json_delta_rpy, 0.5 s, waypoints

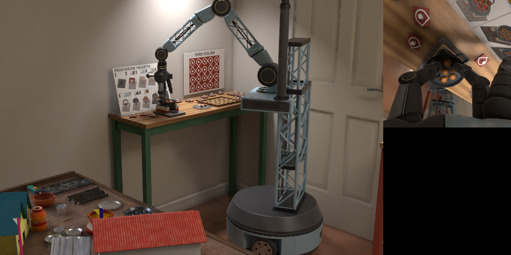R 704 170 105, 0 -2 -100, 22 -97 2, 25, tips 0 -25 176, 30 123 158, 0 23 178, -30 123 158. Base. Camera -699 3164 770, 36 -90 -25, -93 -37 0

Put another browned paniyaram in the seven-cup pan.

{"arm": {"position": {"x": -48.9, "y": -73.0, "z": 15.7}, "rotation": {"roll": 0.8, "pitch": 0.1, "yaw": 13.9}, "grip": 0.17, "thumb": {"thumb_x": 0.0, "thumb_y": -0.2, "thumb_z": -0.1}, "index": {"index_x": 0.0, "index_y": 2.5, "index_z": -2.5}, "middle": {"middle_x": 0.0, "middle_y": 0.1, "middle_z": -0.1}, "ring": {"ring_x": 0.0, "ring_y": 0.9, "ring_z": -1.2}}, "base": {"forward": 0.1, "left": 0.0, "turn_left": 0.0}}
